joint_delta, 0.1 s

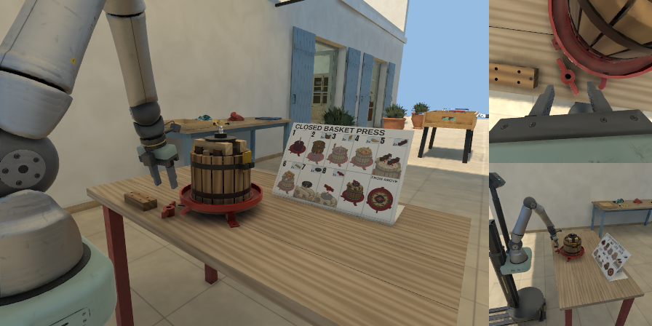R joints -7 22 28 129 -43 22 59, 421 213 111, 25 6 -97, 21 -98 0, 55. Torso joints 462. Base. Camera -27 -483 361, 74 63 -23, 65 -76 1

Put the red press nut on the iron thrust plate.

R446522452504452474564500
